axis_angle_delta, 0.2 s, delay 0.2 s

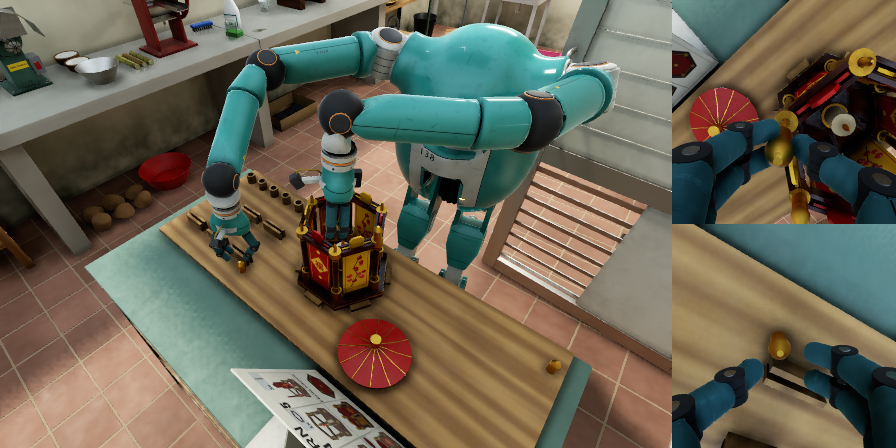R 577 -353 79, 2 -7 -100, 38 -92 7, 29, tips 0 -24 145, 12 22 147, -12 22 146. L 534 -91 263, 10 -3 -99, -79 -61 -6, 9, tips 0 14 145, 12 -11 146, -12 -13 146. Base. Camera 960 189 776, -60 -39 -70, -52 85 -2

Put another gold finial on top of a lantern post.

right position: 0.0 0.0 0.0; rotation: 0.32 0.00 -0.95 0.2; gripper: 2.9; thumb: 0.0 0.0 0.0; index: 0.0 0.0 0.0; middle: 0.0 0.0 0.0
left position: 0.0 -0.2 -1.9; rotation: 0.74 0.68 0.00 3.1; gripper: 0.0; thumb: 0.0 -0.3 -0.1; index: 0.0 0.1 0.0; middle: 0.0 0.4 -0.1
base: 0.0 0.0 0.0
